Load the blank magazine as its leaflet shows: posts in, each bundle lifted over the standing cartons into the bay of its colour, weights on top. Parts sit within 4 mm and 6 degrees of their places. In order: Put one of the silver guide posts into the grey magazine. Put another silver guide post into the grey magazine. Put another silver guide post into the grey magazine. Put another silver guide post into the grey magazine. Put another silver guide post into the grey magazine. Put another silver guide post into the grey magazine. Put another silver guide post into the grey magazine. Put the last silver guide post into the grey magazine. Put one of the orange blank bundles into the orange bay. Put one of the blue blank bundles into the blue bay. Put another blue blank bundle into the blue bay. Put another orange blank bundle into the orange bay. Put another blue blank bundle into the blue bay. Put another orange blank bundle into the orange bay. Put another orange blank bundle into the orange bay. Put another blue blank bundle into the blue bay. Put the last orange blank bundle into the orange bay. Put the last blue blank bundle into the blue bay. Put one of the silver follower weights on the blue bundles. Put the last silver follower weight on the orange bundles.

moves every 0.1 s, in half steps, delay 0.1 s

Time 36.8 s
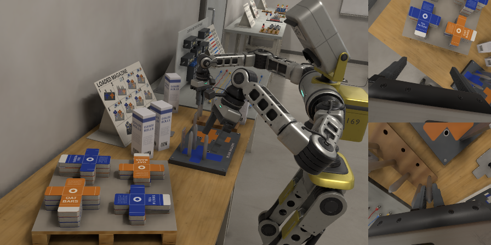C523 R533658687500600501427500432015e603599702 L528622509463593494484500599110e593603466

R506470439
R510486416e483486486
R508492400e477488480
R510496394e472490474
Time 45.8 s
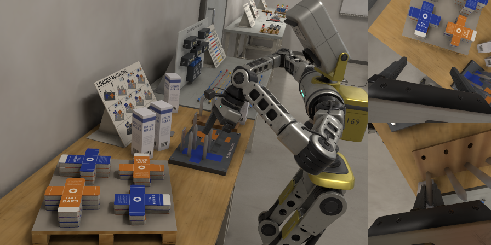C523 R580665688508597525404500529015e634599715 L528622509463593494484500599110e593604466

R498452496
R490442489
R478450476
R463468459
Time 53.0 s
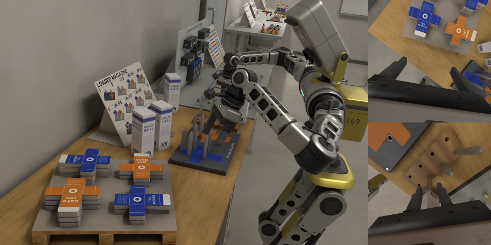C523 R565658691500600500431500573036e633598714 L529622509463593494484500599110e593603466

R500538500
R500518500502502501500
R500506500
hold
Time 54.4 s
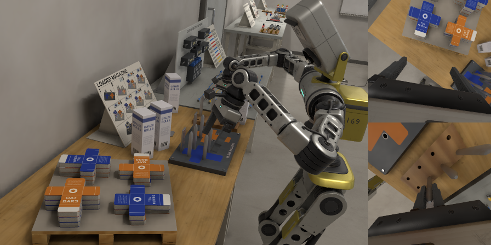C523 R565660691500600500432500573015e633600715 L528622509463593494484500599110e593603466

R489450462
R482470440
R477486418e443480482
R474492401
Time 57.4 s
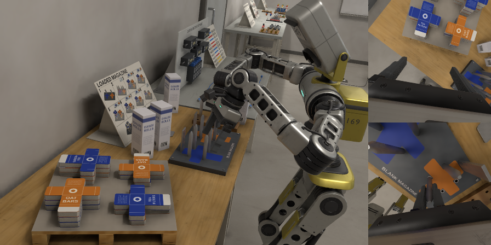C523 R549663631500600500432500573015e590597689 L528622509463593494484500599110e593604466

R500508500
hold
R500500500
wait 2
R500500500500502500512
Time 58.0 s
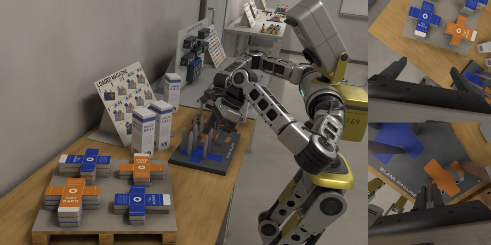C523 R549665631500600500432500573015e590598689 L528622509463593494484500599110e593604466

hold
hold
hold
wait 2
R500486500
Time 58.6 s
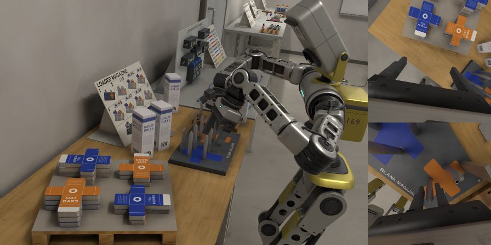C523 R549665631500600500432500573027e590598689 L528622509463593494484500599110e593604466

R501468503
R499446504
R500432507498500499509e512464508
R501432524
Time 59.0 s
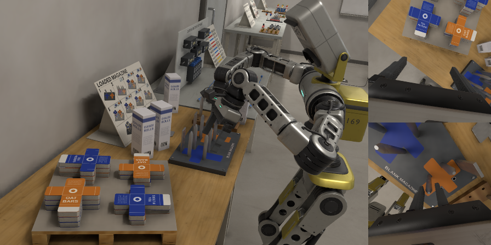C523 R549656632500600500432500573029e591595690 L528622509463593494484500599110e593604466

R503442547
R502450570
R502456585
R502462595
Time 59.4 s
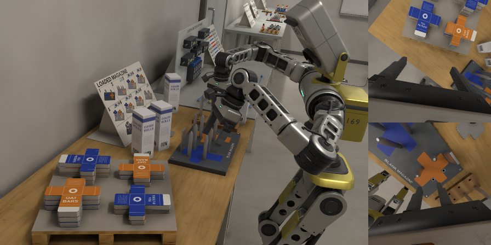C523 R549643644500600500432500573036e597589695 L528622509463593494484500599110e593604466

R503468598
R502482599
R502492602
R501498604e545506527
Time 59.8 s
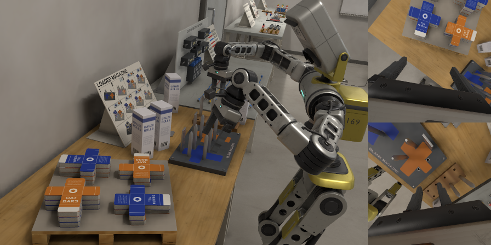C523 R550638665500600499432501573036e609589704 L528622509463593494484500599110e593604466

R502500602e539502521
R503500593
R502504580
R502514563
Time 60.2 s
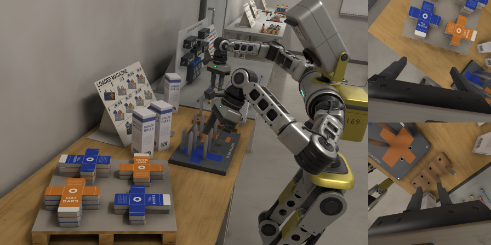C523 R551638687500600499432501573036e618591709 L529622509463593494484500599110e593603466

R501526546
R500536526502500501500
R500538512
R501534503
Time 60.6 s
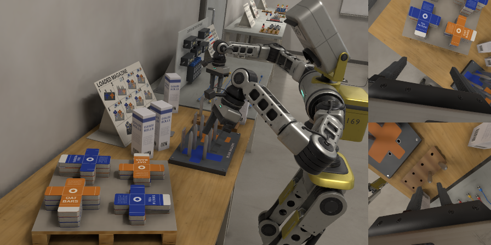C523 R551644695500600500432500573036e621594711 L528622509463593494484500599110e593603466

R500524500
R498514499
R500504500
hold
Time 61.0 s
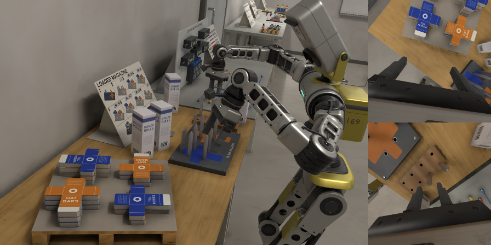C523 R551648695500600500432500573036e621595711 L528622509463593494484500599110e593603466

hold
R500518500
R500540500
R500558500
R500562500
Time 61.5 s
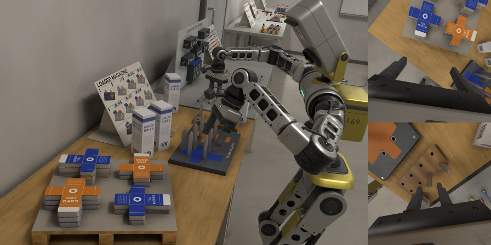C523 R551653695500600500432500573036e621597711 L529622509463593494484500599110e593603466

R501554498500498500500
R501538498
R500518500
hold
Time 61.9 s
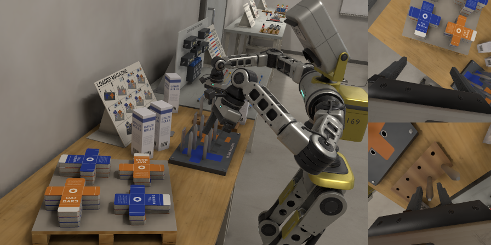C523 R551664695500600500431500573036e621600711 L528622509463593494484500599110e593603466

R500500500
R500500500500500500464
hold
hold
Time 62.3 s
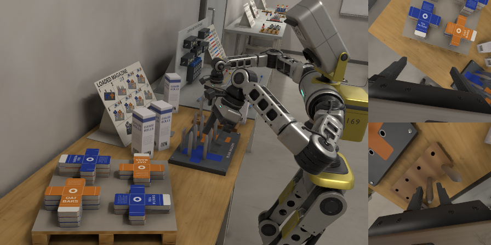C523 R551664695500600500431500573019e621601711 L528622509463593494484500599110e593603466

hold
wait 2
R500486500
R500470500
R499450494e503478499
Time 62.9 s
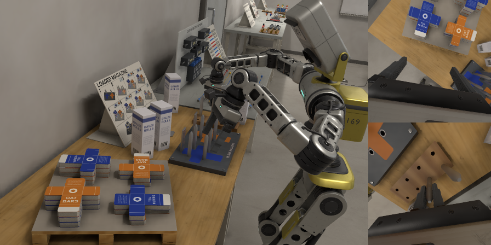C523 R551664695500600500431500573015e621600711 L528622509463593494484500599110e593603466

R496440488
R491450470
R485466450
R481480427
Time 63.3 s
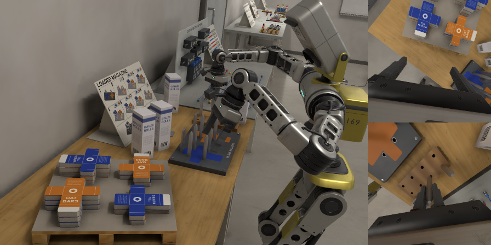C523 R550653692500600500431500573015e620596710 L529622509463593494484500599110e593604466

R474488411
R473494403
R473494403
R477494411e448486463
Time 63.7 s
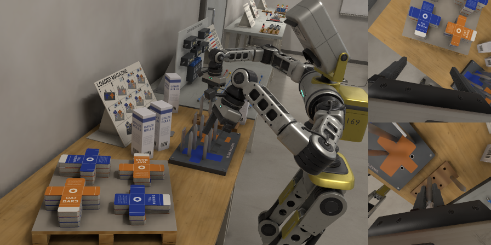C523 R545649674500600500431500573015e610594705 L528622509463593494484500599110e593604466

R479498422
R483512439
R488528456
R494534477
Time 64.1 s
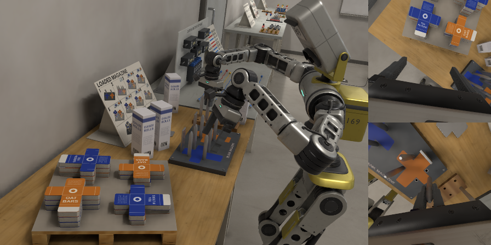C523 R540650657500600500432500573015e599593698 L529622509463593494484500599110e593603466

R498534492
R498528499
R500522500
R500512500
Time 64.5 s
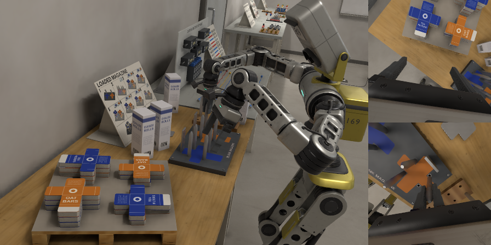C523 R539657654500600500432500573015e597596696 L528622509463593494484500599110e593603466

hold
hold
R500500500
R500504500
R500508500
